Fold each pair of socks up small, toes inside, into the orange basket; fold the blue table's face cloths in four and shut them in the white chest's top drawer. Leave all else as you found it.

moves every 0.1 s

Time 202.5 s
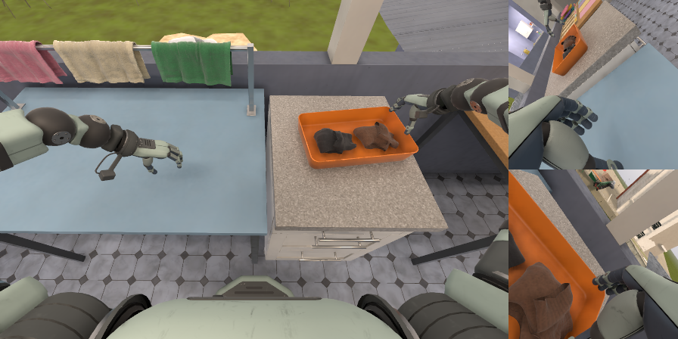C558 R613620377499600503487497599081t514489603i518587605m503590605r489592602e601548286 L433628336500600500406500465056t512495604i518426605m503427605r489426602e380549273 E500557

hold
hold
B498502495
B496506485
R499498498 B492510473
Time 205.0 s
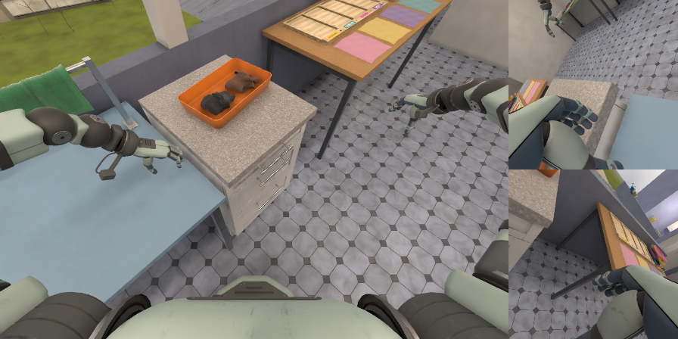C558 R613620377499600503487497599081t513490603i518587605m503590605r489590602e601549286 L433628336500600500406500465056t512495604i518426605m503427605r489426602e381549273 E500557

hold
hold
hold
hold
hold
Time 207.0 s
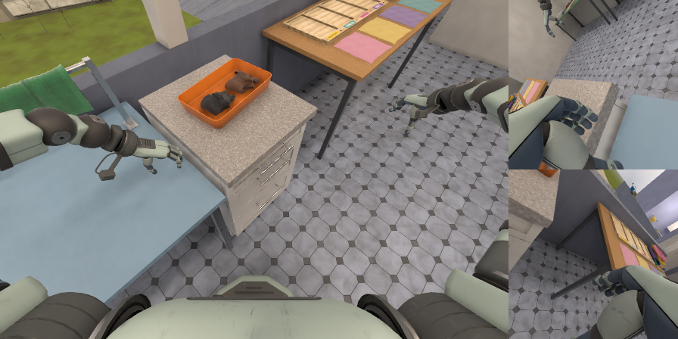C558 R613620377499600503487497599081t513490603i518587605m503590605r489590602e601548286 L433628336500600500406500465056t512495604i518426605m503427605r489426602e380549273 E500557

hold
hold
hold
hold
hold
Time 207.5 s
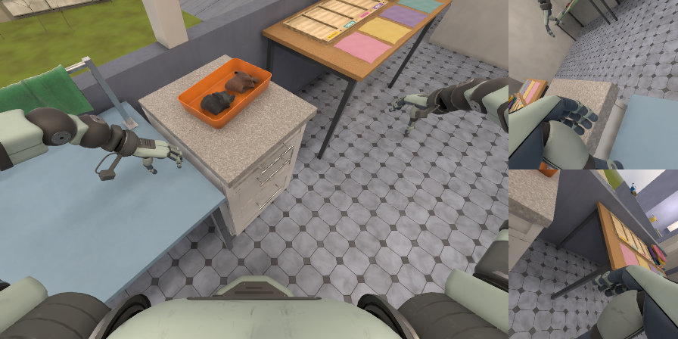C558 R613620377499600503487497599081t513490603i518587605m503590605r489590602e601548286 L433628336500600500406500465056t512495604i518426605m503427605r489426602e380549273 E500557

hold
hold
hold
R490502495503498501500t500509502i500497501m500496500r500497500
R479506490505497502500t500512502i500493501m500493500r500493500
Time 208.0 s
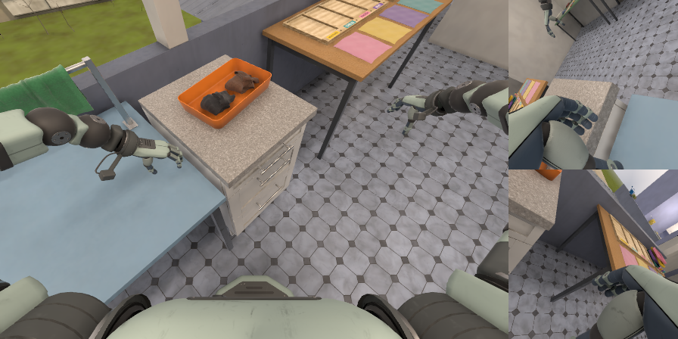C558 R610621376498600505485494599080t513494604i518586605m503588605r489588602e602548285 L433628336500600500406500465056t512495604i518426605m503427605r489426602e380549273 E500557

R473508487507496502500t500514501i500490500m500490500r500490500
R471508487507495502500t500512500i500491499m500490500r500490500
R468510487508494503500t500510500i500491499m500489500r500490500
R466512487509494503500i500491500m500489500r500489500
R465513487509494503500t500507500m500489500r500489500
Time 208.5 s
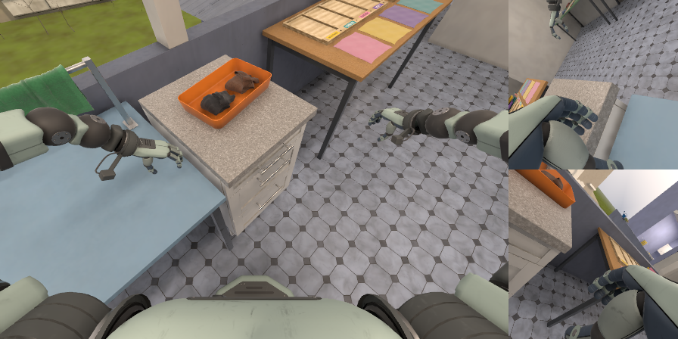C558 R593627370493598520476479595047t513510605i517570605m503571605r489571602e608549277 L433628336500600500406500465056t512495604i518426605m503427605r489426602e380549273 E500557

R464514487509493503500i500495500m500495500r500495500
R463516486510492503500i500495500m500495500r500495500
R463516487511493504500t500504500i500497500m500498500
R463517487511493504500t501515497i500491499m500495499r500497500
R463519488511492504500t500500499i500499500m500499500e501524507
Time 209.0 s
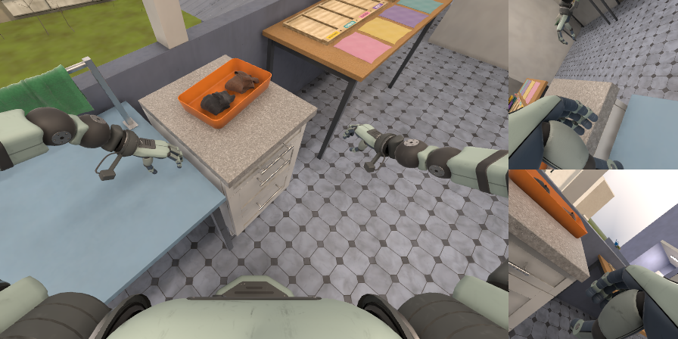C558 R573636365484592536466460585028t513522604i517561605m504564605r490565602e611556276 L433628336500600500406500465056t512495604i518426605m503427605r489426602e380549273 E500557

R463520488511492504500t500497500m500499500
R465520489511492504500
R466520490511492505500t500497501
R467520491511492507500
R469520492511492508500
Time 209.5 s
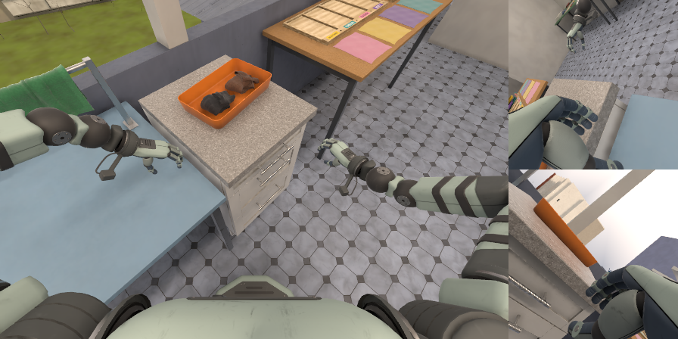C558 R554647360469581550459441570036t513515605i517564605m504564605r490564602e608571283 L433628336500600500406500465056t512495604i518426605m503427605r489426602e381549273 E500557

R470521493511491508500
R471521495511492508500
R473521496510492508500
R475521496509493507500
R477519497509493507500
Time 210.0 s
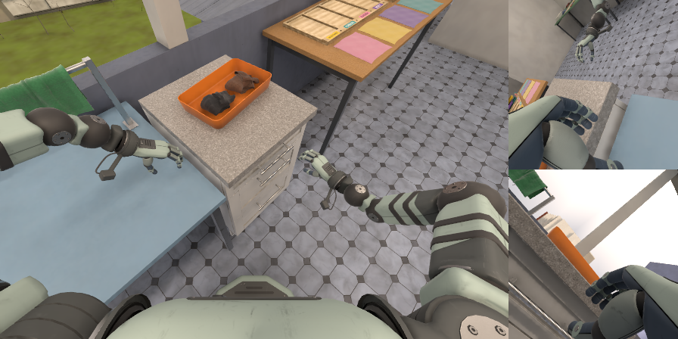C558 R539658359451566558459425552036t513515605i517564605m504564605r490564602e597592290 L433628336500600500406500465056t512495604i518426605m503427605r489426602e381549273 E500557

R478518498509494506500
R481517498508494506500
R483516498507495505500e476540491
R486513499506496504500e479536488
R493508499
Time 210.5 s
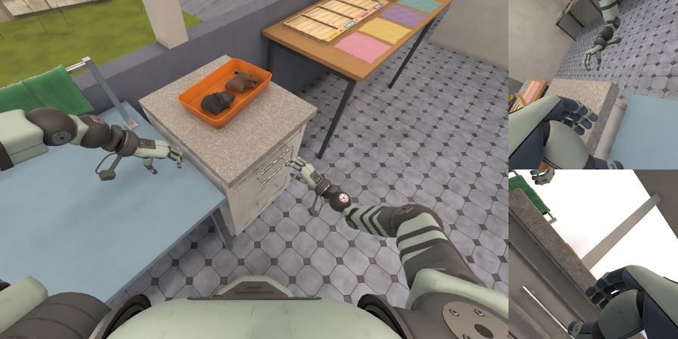C558 R530666359440553560462415537036t513515605i517564605m504564605r490564602e585613288 L433628336500600500406500465056t512495604i518426605m503427605r489426602e381549273 E500557

R498502499501499501500
hold
hold
R501499499
hold
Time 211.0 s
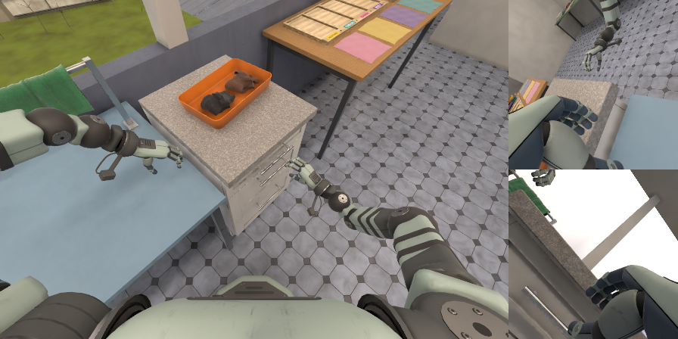C558 R530666359439553560463415537036t513515605i517564605m504564605r490564602e583615287 L433628336500600500406500465056t512495604i518426605m503427605r489426602e381549273 E500557

R502499499
hold
hold
hold
R498501502
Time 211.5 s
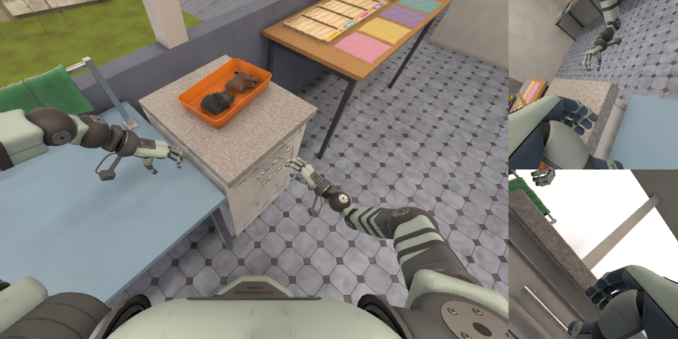C558 R530666359440553560463415537036t513515605i517564605m504564605r490564602e583615287 L433628336500600500406500465056t512495604i518426605m503427605r489426602e381549273 E500557

R496503505
R494505507
R493505508
R492506509
R492507510
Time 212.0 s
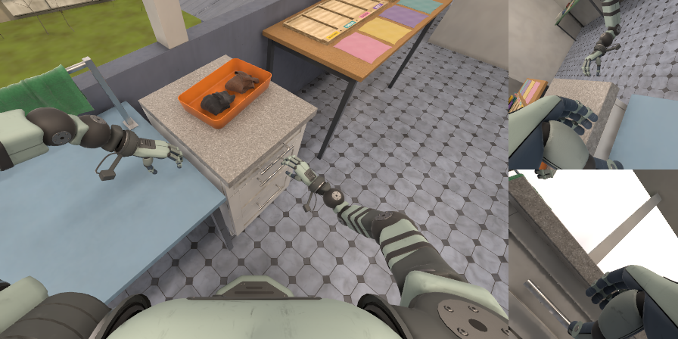C558 R526669364439553560463415537036t513515605i517564605m504564605r490564602e576620286 L433628336500600500406500465056t512495604i518426605m503427605r489426602e381549273 E500557

R490507510
R490506510e462521491
R491507509e464517493
R492509509e474509497
R492508509
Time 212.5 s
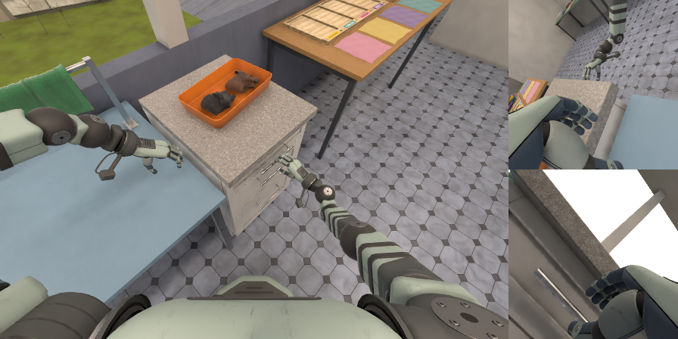C558 R521674370439553560463415537036t513515605i517564605m504564605r490564602e560629283 L433628336500600500406500465056t512495604i518426605m503427605r489426602e381549273 E500557

R491505509
R492505509500501499500
R492504508
R493504506500500500500
R494503504
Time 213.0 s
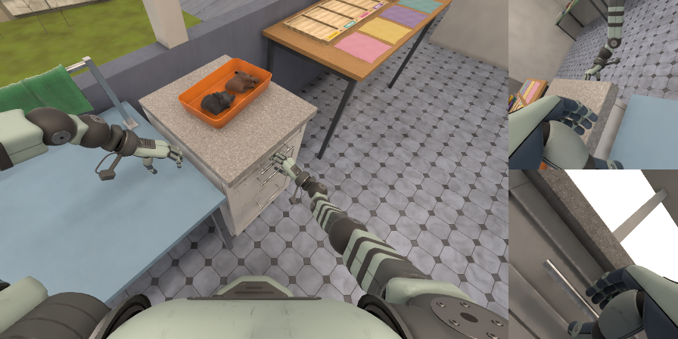C558 R517677374440552560463415537036t513515605i517564605m504564605r490564602e553628286 L433628336500600500406500465056t512495604i518426605m503427605r489426602e381549273 E500557

R497501502
hold
hold
hold
hold
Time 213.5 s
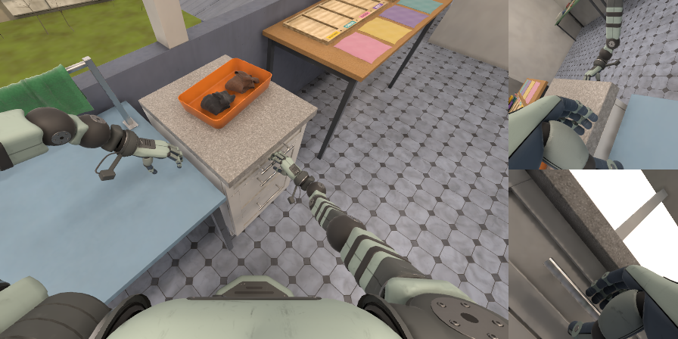C558 R516678375440553560463415537036t513515605i517564605m504564605r490564602e551627287 L433628336500600500406500465056t512495604i518426605m503427605r489426602e381549273 E500557

hold
R501497498
hold
hold
hold
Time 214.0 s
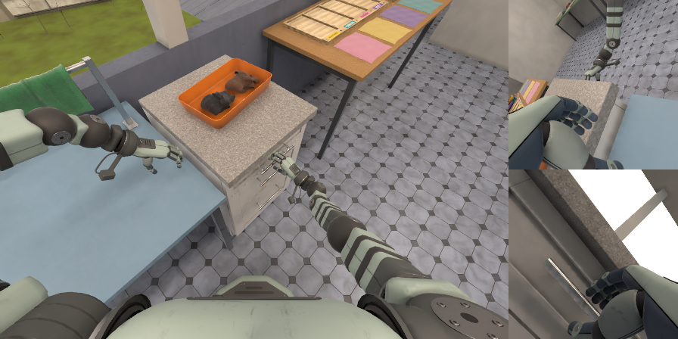C558 R516677375440553560463415537036t513515605i517564605m504564605r490564602e552627287 L433628336500600500406500465056t512495604i518426605m503427605r489426602e381549273 E500557

Rt500504500i500497500m500497500r500496500
Rt500506500i500495500m500495500r500495500
Ri500495500m500495500r500495500
Rt500505500i500495500m500495500r500495500
Rt500505500i500495500m500495500r500495500
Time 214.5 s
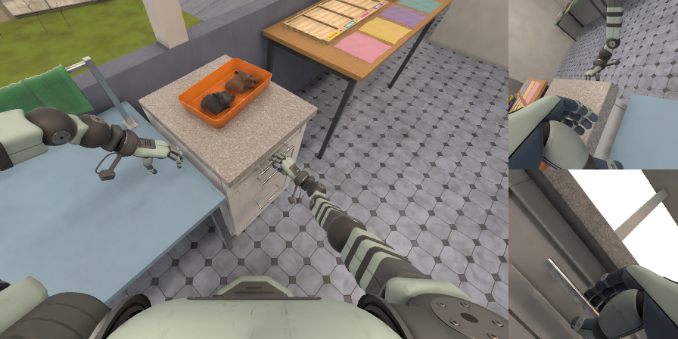C558 R516677375440553560463415537023t513522605i517557605m504557605r490558602e552627287 L433628336500600500406500465056t512495604i518426605m503427605r489426602e381549273 E500557

Ri500495500m500495500r500494500
Rt500504500i500495500m500495500r500494500
Rt500505500i500495500m500495500r500494500
Rt500505500i500495500m500495500r500494500
Rt500505500i500495500m500495500r500499500
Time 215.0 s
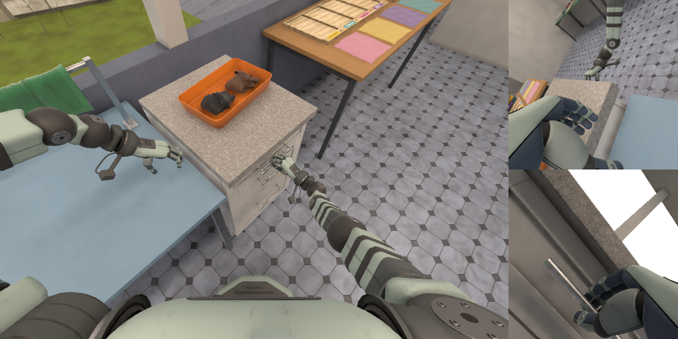C558 R516677375440553560463415537008t513529605i517550606m504550606r489550603e552627287 L433628336500600500406500465056t512495604i518426605m503427605r489426602e381549273 E500557

Rt500505500i500494500m500495500r500500499
Rt500505500i500494500m500499500
Rt500508497i500495498m500497498r500497499
Rt502522490i499488494m500493496
Rt504533481i499480489m500489494r501495498
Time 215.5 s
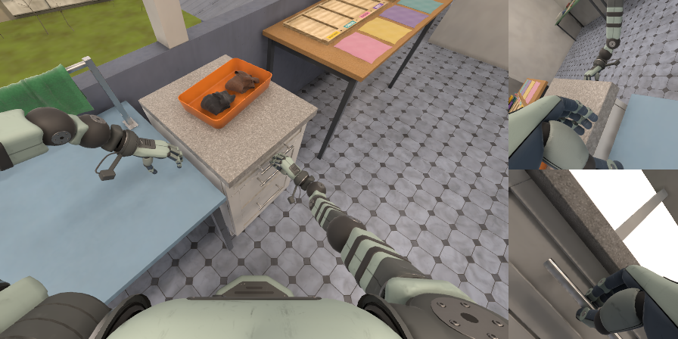C558 R516677374440553560462415537001t513533604i517547605m503547605r489550602e552627286 L433628336501600500406500465056t512495604i518426605m503427605r489426602e381549273 E500557

Rt505534479i499479489m501489494r501494498
Ri499479489m501489494r501494498
Rm501490495
Rr500494498
Rt505531481
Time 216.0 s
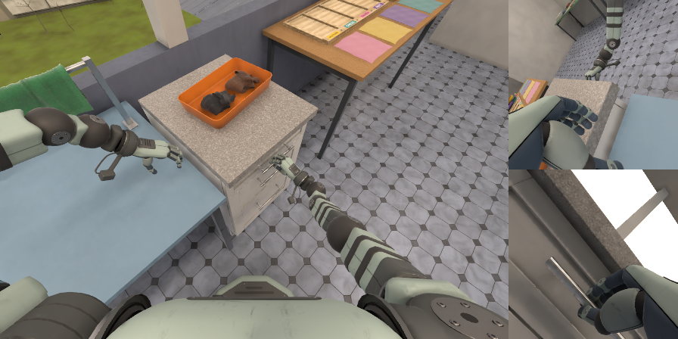C558 R516678374440553560462415537000t513535603i518546605m503546605r489549602e552627286 L433628335500600500406500465056t512495604i518426605m503427605r489426602e381549272 E500557

hold
hold
hold
hold
hold
